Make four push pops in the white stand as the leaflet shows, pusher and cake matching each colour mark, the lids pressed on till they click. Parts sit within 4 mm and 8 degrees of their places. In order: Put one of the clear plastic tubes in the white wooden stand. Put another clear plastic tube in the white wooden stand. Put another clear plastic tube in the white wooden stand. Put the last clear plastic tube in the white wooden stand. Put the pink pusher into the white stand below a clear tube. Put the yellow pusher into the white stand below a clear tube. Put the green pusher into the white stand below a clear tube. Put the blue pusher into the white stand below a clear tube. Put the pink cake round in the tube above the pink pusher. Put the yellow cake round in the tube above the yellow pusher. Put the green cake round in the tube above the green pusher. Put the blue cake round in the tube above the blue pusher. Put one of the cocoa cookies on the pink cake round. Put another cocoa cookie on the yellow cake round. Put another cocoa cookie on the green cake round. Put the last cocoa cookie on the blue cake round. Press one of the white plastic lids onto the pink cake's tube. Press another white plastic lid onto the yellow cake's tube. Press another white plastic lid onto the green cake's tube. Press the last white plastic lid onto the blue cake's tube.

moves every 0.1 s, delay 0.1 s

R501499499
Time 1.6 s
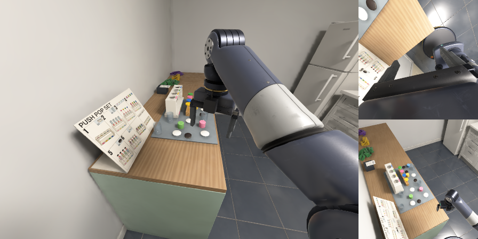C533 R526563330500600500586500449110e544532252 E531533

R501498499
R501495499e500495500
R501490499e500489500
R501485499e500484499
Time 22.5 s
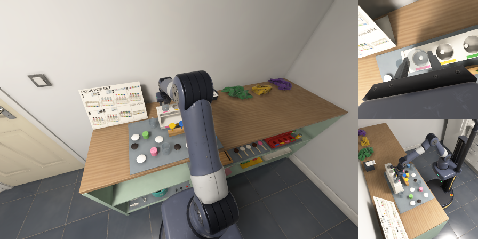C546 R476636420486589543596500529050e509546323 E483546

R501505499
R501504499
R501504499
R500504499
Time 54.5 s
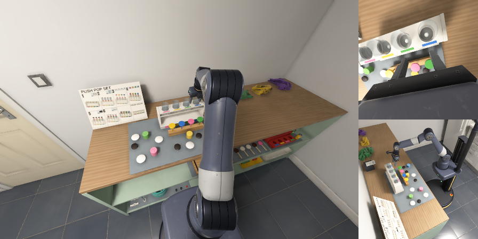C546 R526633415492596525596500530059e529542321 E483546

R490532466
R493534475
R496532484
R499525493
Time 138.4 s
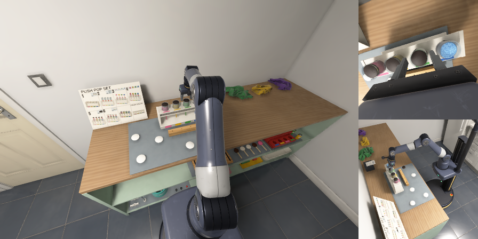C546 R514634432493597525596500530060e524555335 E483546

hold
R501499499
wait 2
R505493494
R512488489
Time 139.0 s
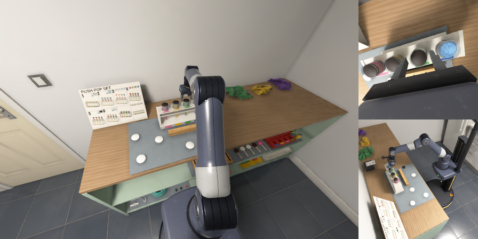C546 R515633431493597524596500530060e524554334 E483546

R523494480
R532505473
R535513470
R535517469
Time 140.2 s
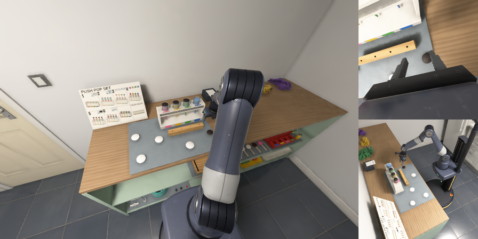C546 R553659398492596525595500530060e542545323 E483546

R515538486
R509534492
R504526496
R502516498
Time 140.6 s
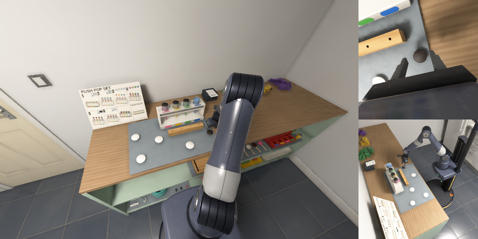C546 R558674394492597525595500530060e547551329 E483546

R500508499
hold
hold
hold
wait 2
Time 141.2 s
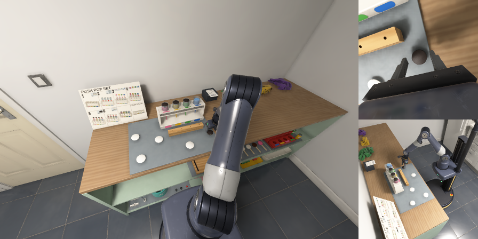C546 R558676394492597525596500530060e547552330 E483546

R500500500
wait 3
R500505499
R500511499
R500513499
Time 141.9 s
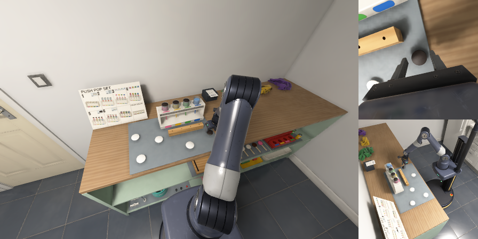C546 R558679394492597525596500530060e548553331 E483546

R500510499
R500505499
hold
hold
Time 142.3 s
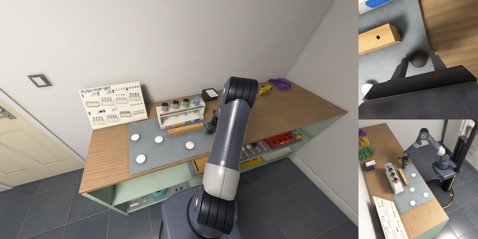C546 R558681394492597525596500530060e548555333 E483546

R500499499500500500482
hold
hold
hold
hold
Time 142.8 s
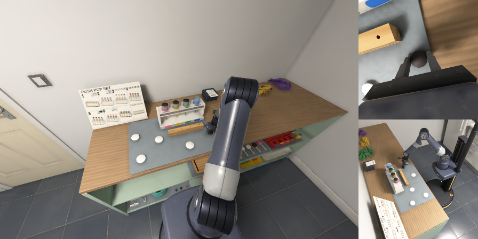C546 R558681394492597525596500530044e548555333 E483546

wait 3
R500488500
R499475501
R496462506
R492455511
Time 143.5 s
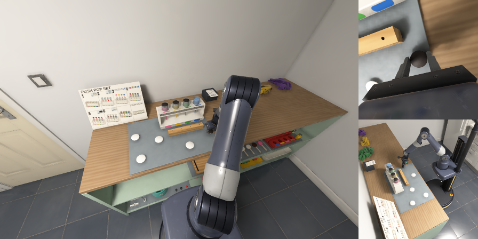C546 R557674394492597525596500530044e546550328 E483546

R489454517
R487455521
R486456525
R485459526
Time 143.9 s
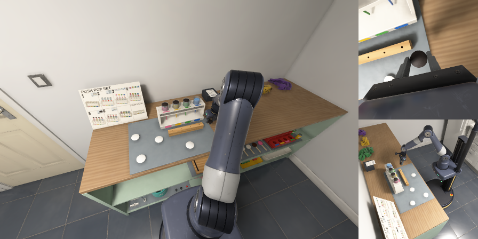C546 R553654403492597525596500530044e541545323 E483546

R483461528
R482462530
R481465532
R481466533
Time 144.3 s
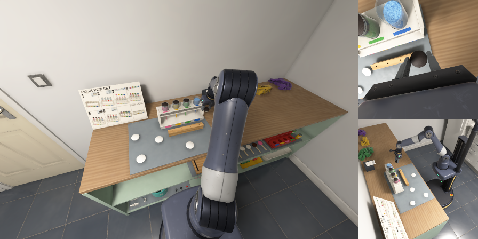C546 R545637416492597525596500529044e537546326 E483546

R480470535
R479476536
R481491533
R485505526
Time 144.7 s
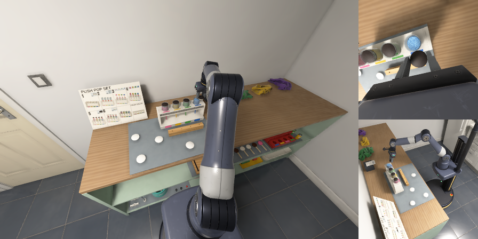C546 R536626432493597524596500529044e533555336 E483546

R492513514
R497514504
R500509499
hold
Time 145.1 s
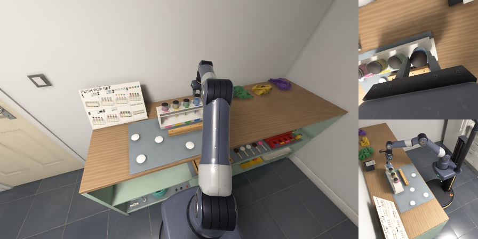C546 R533631437492597525596500529044e533560339 E483546

hold
hold
R500501500
R500504500
R500505500
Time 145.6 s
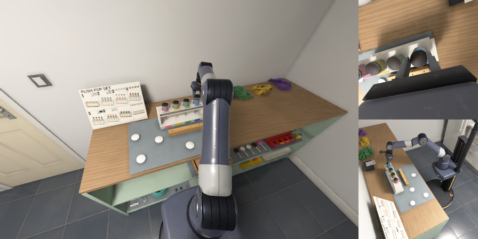C546 R533632438492597525596500530044e533560340 E483546

R500505499500500500516
hold
hold
hold
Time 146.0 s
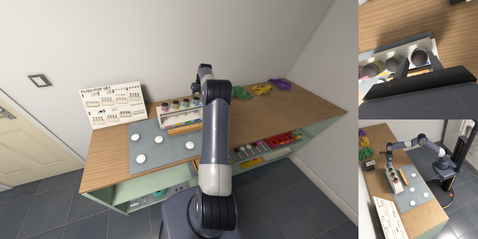C546 R533634438492597525596500530060e533560340 E483546

hold
hold
R496491494
R490483487501500500510
R478486475
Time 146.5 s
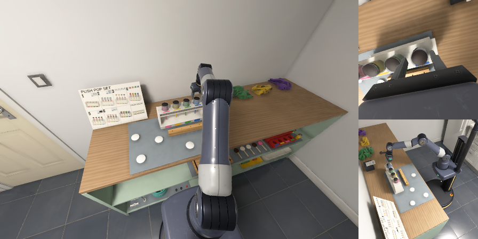C546 R532632436492597525596500530060e531557337 E483546

R469495466
R464502461
R464506461
R464509461
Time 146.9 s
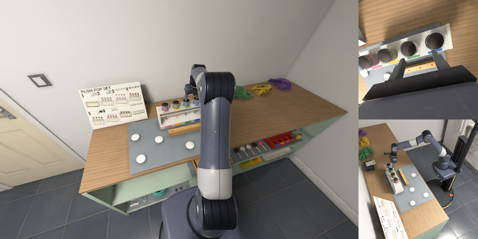C546 R518631422493596526596499529070e525545325 E483546

R465510462499500501500
R465511462
R465512461
R466513462
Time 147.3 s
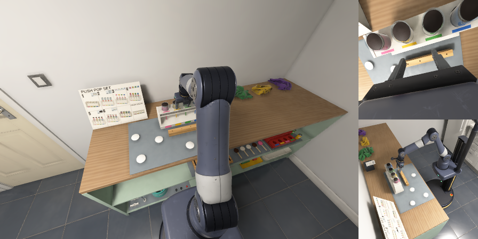C546 R502636405492596525596500529070e519539315 E483546

R466514463
R466515463
R466515463
R465516463
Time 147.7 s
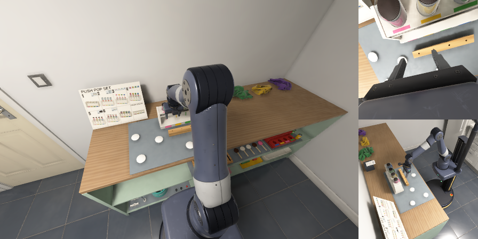C546 R487642389492596525596500529070e514536308 E483546

R465517463
R467517463
R466518463
R466519464
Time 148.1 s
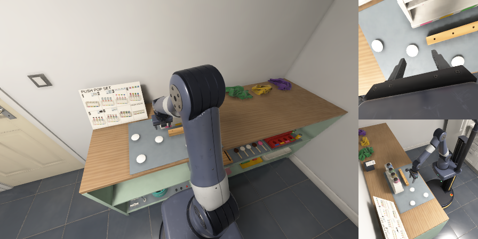C546 R472650373492596525596500529070e507536304 E483546

R467520464
R467520464
R467521464
R468522465
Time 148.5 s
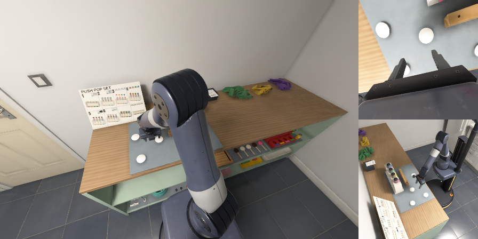C546 R456659358492596525596500529070e497538302 E483546

R470523466
R473524470
R479525477
R488522487
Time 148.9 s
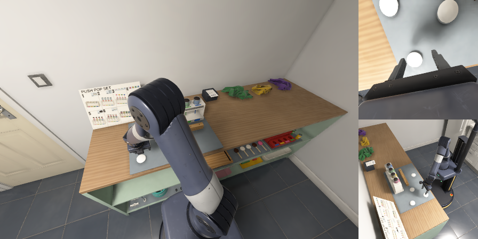C546 R444669344493596525596500530070e485543300 E483546

R496517495
R500509499
hold
hold
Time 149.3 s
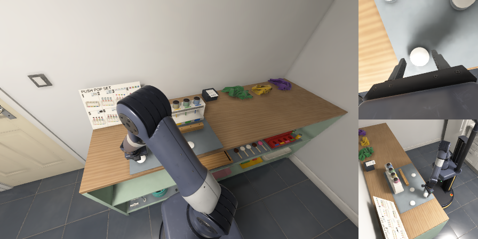C546 R441676342492596525596500530070e481546302 E483546

hold
hold
R502499500
R503499500
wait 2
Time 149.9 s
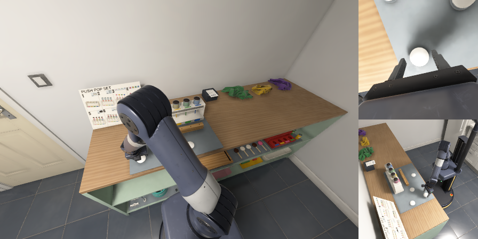C546 R442676342492596525595500530070e482546302 E483546

hold
R501506500
R501513500
R501514500
R500511500
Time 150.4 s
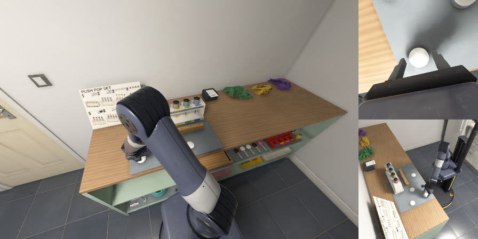C546 R442679342492596525595500530070e479549304 E483546

R501506500
hold
hold
R501499499500500500475
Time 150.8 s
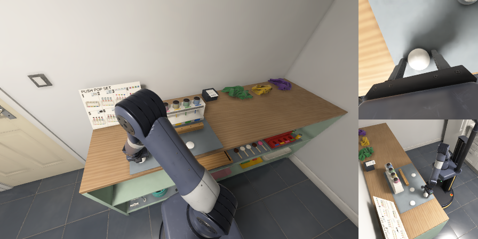C546 R442682342492596525595500530070e478550304 E483546

hold
hold
hold
hold
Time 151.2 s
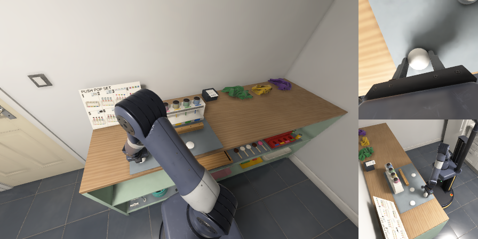C546 R441682342492596525595500530055e478550304 E483546

hold
R503489503
R505477507
R510468517
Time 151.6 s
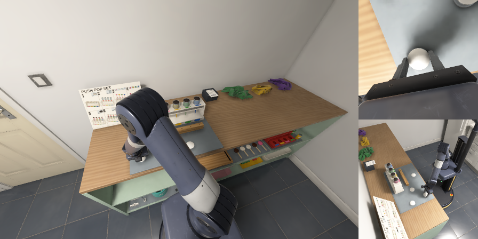C546 R442677343492596525596500530055e482547303 E483546

R513464528
R516464535
R517466537
R518468538
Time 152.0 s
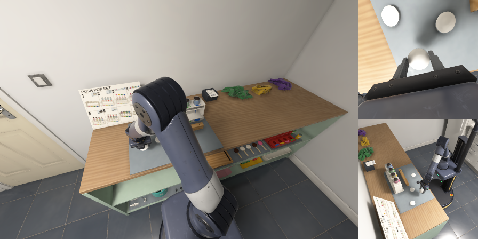C546 R448662357492597525595500530055e493541304 E483546

R519468538
R519469539
R519470539
R519471540
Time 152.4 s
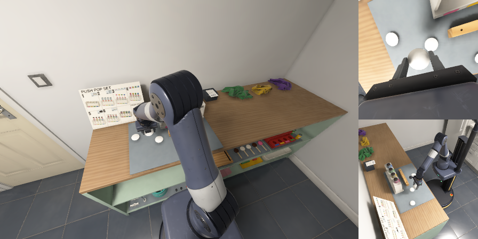C546 R456649374492597525595500530055e500539307 E483546

R519471540
R519472540
R519473541
R520475541
